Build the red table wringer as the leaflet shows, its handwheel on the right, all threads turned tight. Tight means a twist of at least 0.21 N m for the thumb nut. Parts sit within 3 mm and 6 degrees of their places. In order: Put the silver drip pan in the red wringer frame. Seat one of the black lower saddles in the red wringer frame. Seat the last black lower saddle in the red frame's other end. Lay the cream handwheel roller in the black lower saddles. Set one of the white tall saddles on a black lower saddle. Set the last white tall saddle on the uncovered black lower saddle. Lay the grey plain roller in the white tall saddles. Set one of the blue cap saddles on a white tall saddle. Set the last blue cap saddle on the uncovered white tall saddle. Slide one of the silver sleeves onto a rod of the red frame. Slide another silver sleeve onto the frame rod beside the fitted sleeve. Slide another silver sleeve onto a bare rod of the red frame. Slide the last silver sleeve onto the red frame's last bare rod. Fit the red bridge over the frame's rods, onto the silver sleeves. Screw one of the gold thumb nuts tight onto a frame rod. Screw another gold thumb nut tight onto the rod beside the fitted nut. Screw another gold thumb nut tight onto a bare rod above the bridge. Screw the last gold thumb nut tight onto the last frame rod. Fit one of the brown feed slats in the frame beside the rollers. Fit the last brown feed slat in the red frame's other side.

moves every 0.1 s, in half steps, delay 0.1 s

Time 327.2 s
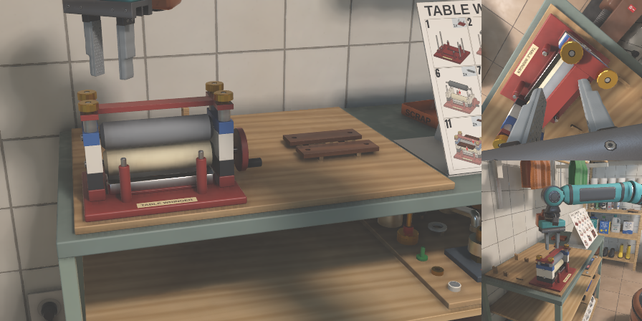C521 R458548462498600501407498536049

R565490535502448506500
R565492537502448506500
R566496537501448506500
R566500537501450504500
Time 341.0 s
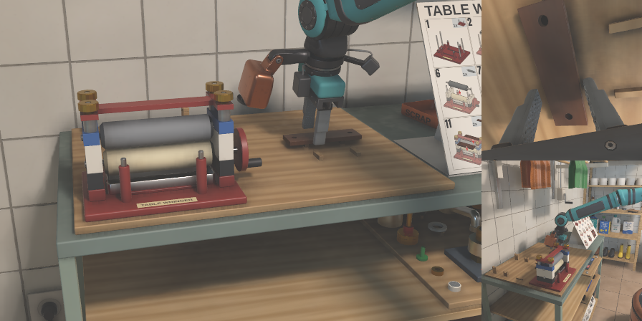C521 R532593522494597522525522406049

hold
hold
hold
R501498498500500500491
hold
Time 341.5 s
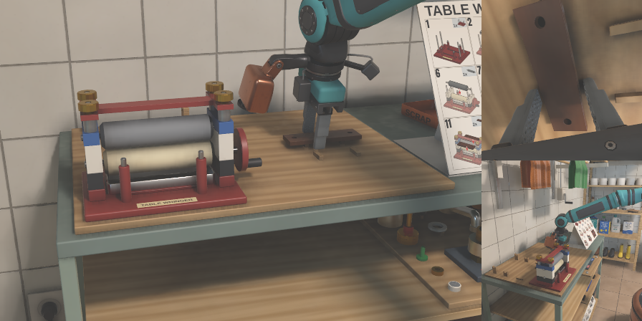C521 R532593522494597522525522406049

hold
R501498498500500500497
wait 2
R501472498
R499442498
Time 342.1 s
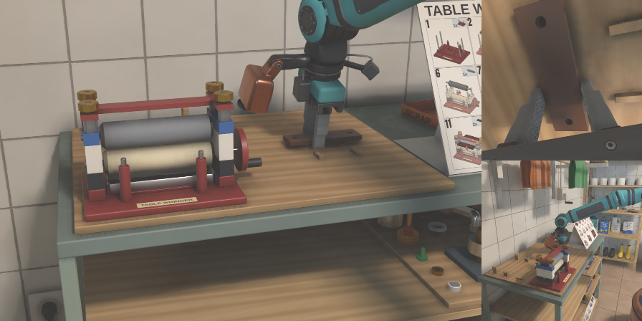C521 R532593522494597521525522406042

R491404489
R480382476
R462374457
R446380438
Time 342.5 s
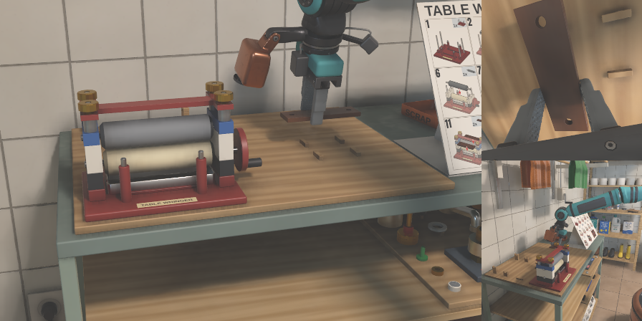C521 R529576519494597522526522406042

R432394423
R420406412
R414420404
R411430401
